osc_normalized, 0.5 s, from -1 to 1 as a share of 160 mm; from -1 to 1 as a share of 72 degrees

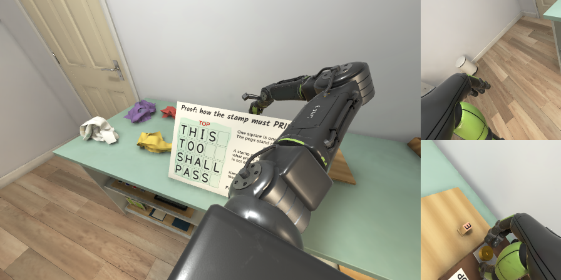R 196 -801 56, 1 0 -100, 49 -87 0, 33, tips 15 23 124, 24 70 126, 6 71 125, -10 40 64, -21 39 59. L 524 267 245, 0 0 -100, -100 0 0, 96, tips 15 12 123, 21 -106 124, 4 -106 125, -13 -107 122, -28 -104 102. Base. Head -60 40. Camera 62 -76 486, 38 -66 -65, -87 -50 0

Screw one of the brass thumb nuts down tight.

[0.002, 0.002, -0.003, 0.000, 0.001, 0.034, 0.36, 0.000, 0.017, -0.001, 0.000, -0.018, 0.000, 0.000, -0.020, 0.001, 0.000, 0.006, 0.014, 0.000, 0.000, 0.000, 0.000, 0.000, 0.000, 0.000, 0.000, 0.000, -1.00, 0.000, 0.000, 0.000, 0.000, 0.000, 0.000, 0.000, 0.000, 0.000, 0.000, 0.000, 0.000, 0.000, 0.000, 0.000, 0.000, 0.000, 0.000, 0.000, 0.000]
